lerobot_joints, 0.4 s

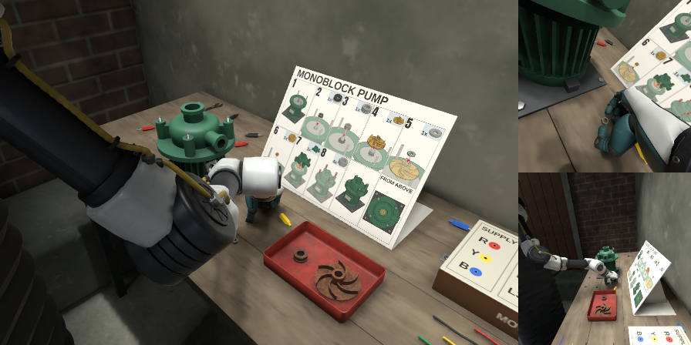R joints -9 37 76 40 -32 15, 377 -501 -5, 7 16 -99, 93 -36 1, 12, tips 17 28 106, 18 67 108, 6 43 75, -10 40 66, -21 39 60. Torso joints 443. Base. Camera -315 -439 592, 82 -9 -57, -12 -99 -1
{"j1.pos": -8.7, "j2.pos": 37.3, "j3.pos": 76.1, "j4.pos": 40.0, "j5.pos": -31.8, "j6.pos": 15.0, "grip.pos": 13, "thumb_x.pos": 17.2, "thumb_y.pos": 27.7, "thumb_z.pos": 105.9, "index_x.pos": 17.6, "index_y.pos": 66.9, "index_z.pos": 107.8, "middle_x.pos": 6.3, "middle_y.pos": 43.4, "middle_z.pos": 74.7, "ring_x.pos": -9.9, "ring_y.pos": 40.0, "ring_z.pos": 66.5, "little_x.pos": -21.3, "little_y.pos": 39.3, "little_z.pos": 60.0, "t1.pos": 442.8, "forward.pos": 0.0, "left.pos": 0.0, "turn_left.pos": 0.0}

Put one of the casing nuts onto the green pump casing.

{"j1.pos": -8.6, "j2.pos": 37.3, "j3.pos": 75.9, "j4.pos": 40.1, "j5.pos": -31.8, "j6.pos": 14.9, "grip.pos": 4, "thumb_x.pos": 17.2, "thumb_y.pos": 32.6, "thumb_z.pos": 105.9, "index_x.pos": 17.6, "index_y.pos": 58.4, "index_z.pos": 107.8, "middle_x.pos": 6.3, "middle_y.pos": 42.7, "middle_z.pos": 74.3, "ring_x.pos": -10.7, "ring_y.pos": 40.0, "ring_z.pos": 66.0, "little_x.pos": -21.0, "little_y.pos": 39.4, "little_z.pos": 60.2, "t1.pos": 442.8, "forward.pos": 0.0, "left.pos": 0.0, "turn_left.pos": 0.0}
